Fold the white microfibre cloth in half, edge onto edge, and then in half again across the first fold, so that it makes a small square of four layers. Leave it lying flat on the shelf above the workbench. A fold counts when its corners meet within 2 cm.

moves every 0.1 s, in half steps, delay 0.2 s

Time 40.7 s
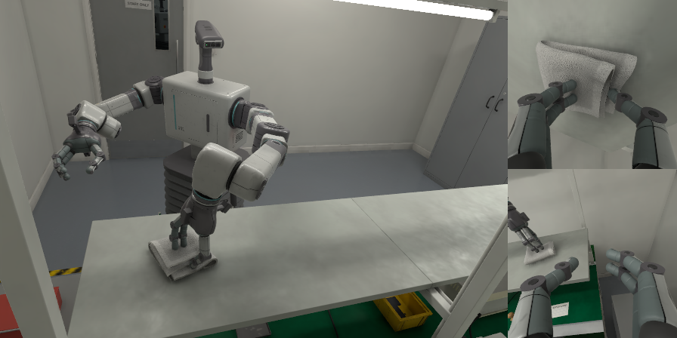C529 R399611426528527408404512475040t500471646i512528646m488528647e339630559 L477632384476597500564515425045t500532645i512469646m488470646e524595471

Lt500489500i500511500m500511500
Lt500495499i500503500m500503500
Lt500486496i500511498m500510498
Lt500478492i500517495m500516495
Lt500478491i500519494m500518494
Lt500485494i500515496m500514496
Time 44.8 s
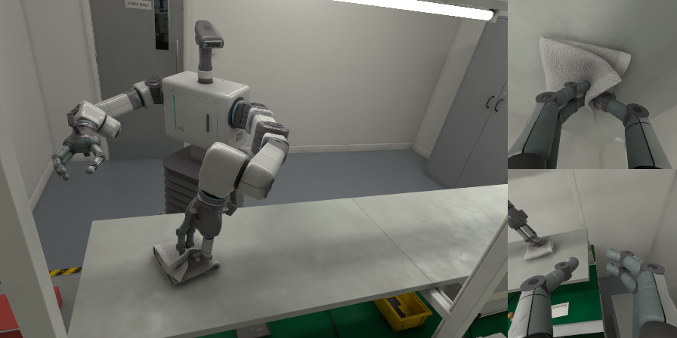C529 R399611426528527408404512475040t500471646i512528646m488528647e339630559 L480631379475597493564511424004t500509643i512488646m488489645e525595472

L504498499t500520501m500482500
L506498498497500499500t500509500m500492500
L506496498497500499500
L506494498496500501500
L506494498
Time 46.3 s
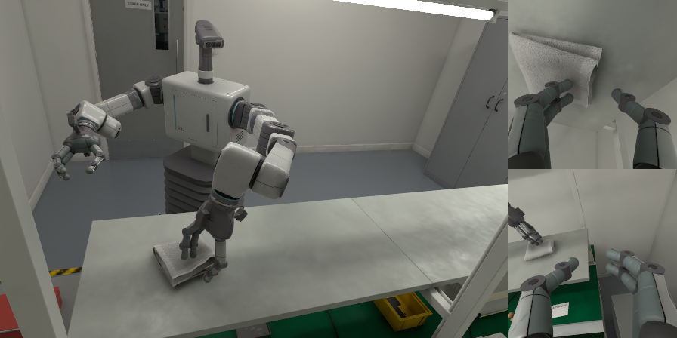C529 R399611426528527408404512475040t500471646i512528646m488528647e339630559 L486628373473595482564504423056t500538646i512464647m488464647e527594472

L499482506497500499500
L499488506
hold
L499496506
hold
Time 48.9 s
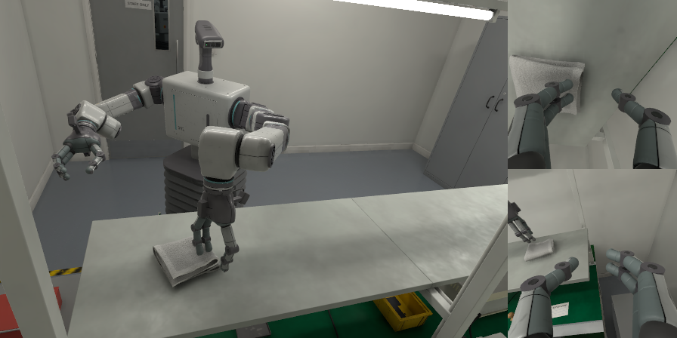C529 R399611426528527408404512475040t500471646i512528646m488528647e339630559 L493623375501598482566485426056t500538646i512464647m488464647e523587473

hold
L500474514501500502500
L501454526504500502500
L502442545505500504500
L504444563507500503500
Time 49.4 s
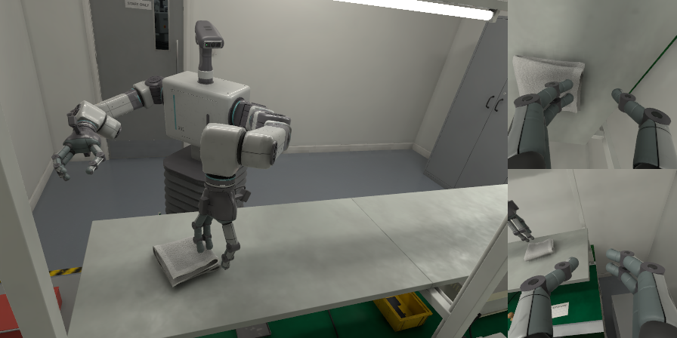C529 R399611426528527408404512475040t500471646i512528646m488528647e339630559 L494619377500598482566487426056t500538646i512464647m488464647e524586473

L509450576507502503500
L509456584507502503500
L509462586507500503500e562492523
L506468583508500504500
L503474571
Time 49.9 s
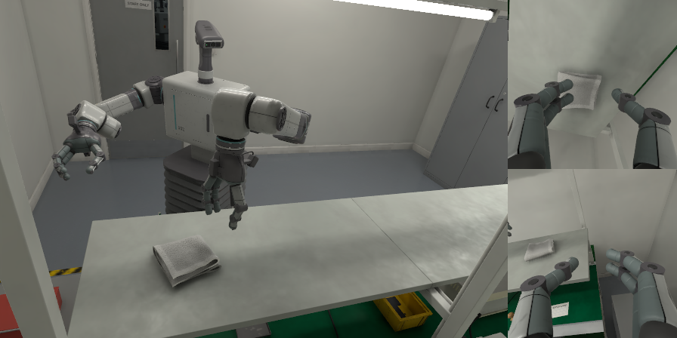C529 R400611426528527408404512475040t500471646i512528646m488528647e339630559 L496607396497599488566492425056t500538646i512464647m488464647e542583479

L503482557504500502500
L501488533
L500494514
hold
hold
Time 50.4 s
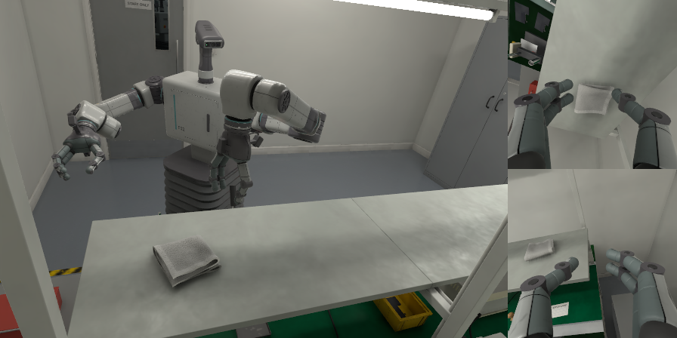C529 R399611426528527408404512475040t500471646i512528646m488528647e339630559 L497603408495599490566496425056t500538646i512464647m488464647e551583482

hold
hold
hold
hold
hold
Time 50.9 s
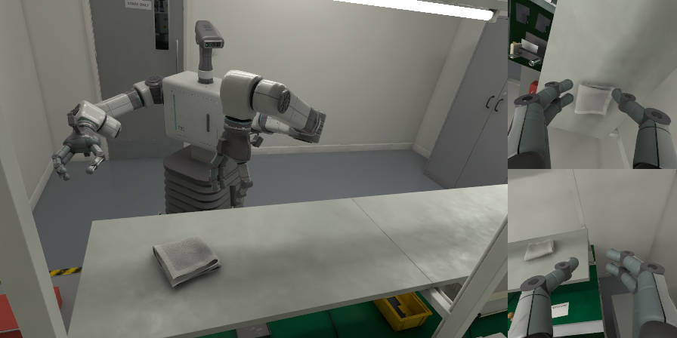C529 R399611426528527408404512475040t500471646i512528646m488528647e339630559 L497603408495599491566496425056t500538646i512464647m488464647e551583482

hold
hold
hold
hold
hold
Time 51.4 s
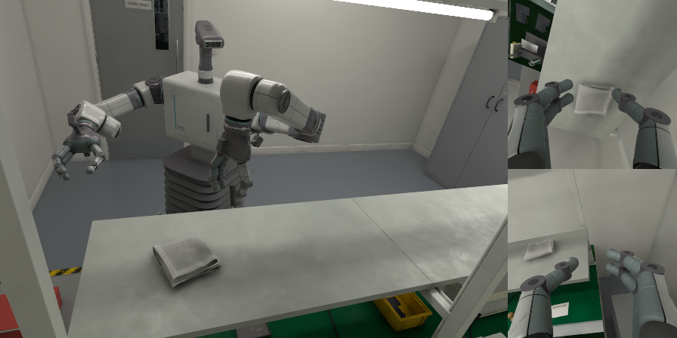C529 R399611426528527408404512475040t500471646i512528646m488528647e339630559 L497603407495599491566496425056t500538646i512464647m488464647e551583482

done
